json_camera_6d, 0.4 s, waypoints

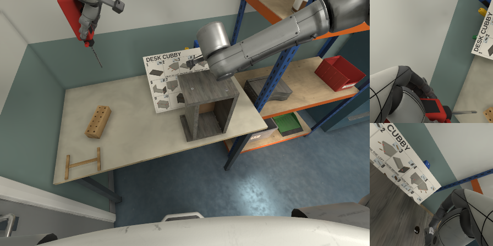R 149 -204 674, 43 50 75, 1 -84 55, 2, tips 18 38 122, 19 64 124, 7 48 70, -11 45 61. L -292 -275 508, -53 50 68, 4 82 -57, 35, tips 14 -24 134, 24 -76 136, 6 -76 135, -11 -75 131. Base. Head -5 56. Camera 1573, 0 -56 -83
{"right": {"position": [0.149, -0.204, 0.674], "rotation": [-0.902, 0.229, 0.365, 0.010, -0.837, 0.547], "gripper": 0.002, "thumb": [0.018, 0.038, 0.122], "index": [0.019, 0.064, 0.124], "middle": [0.007, 0.048, 0.070], "ring": [-0.011, 0.045, 0.061]}, "left": {"position": [-0.292, -0.275, 0.508], "rotation": [0.846, 0.278, 0.454, 0.040, 0.817, -0.575], "gripper": 0.035, "thumb": [0.014, -0.024, 0.134], "index": [0.024, -0.076, 0.136], "middle": [0.006, -0.076, 0.135], "ring": [-0.011, -0.075, 0.131]}, "base": [0.000, 0.000, 0.000], "head": [-0.089, 0.976]}

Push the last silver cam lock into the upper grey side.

{"right": {"position": [0.143, -0.197, 0.684], "rotation": [-0.891, 0.233, 0.391, 0.002, -0.857, 0.515], "gripper": 0.000, "thumb": [0.017, 0.043, 0.121], "index": [0.020, 0.060, 0.122], "middle": [0.007, 0.048, 0.070], "ring": [-0.011, 0.045, 0.061]}, "left": {"position": [-0.292, -0.276, 0.508], "rotation": [0.845, 0.279, 0.455, 0.040, 0.817, -0.575], "gripper": 0.020, "thumb": [0.026, -0.075, 0.110], "index": [0.022, -0.047, 0.126], "middle": [0.006, -0.062, 0.130], "ring": [-0.012, -0.067, 0.129]}, "base": [0.000, 0.000, 0.000], "head": [-0.088, 0.976]}
